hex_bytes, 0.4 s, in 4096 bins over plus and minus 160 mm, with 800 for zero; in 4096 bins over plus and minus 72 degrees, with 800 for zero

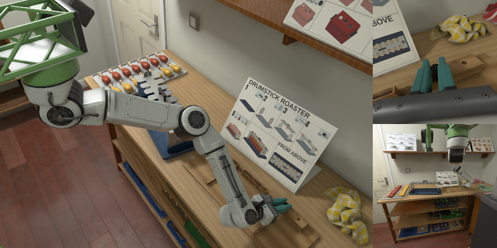R 354 947 587, 90 26 35, 36 0 -93, 17. Base. Camera 1905, 0 68 73, 100 0 0

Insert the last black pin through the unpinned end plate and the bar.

9558027A6800800800E70800800800
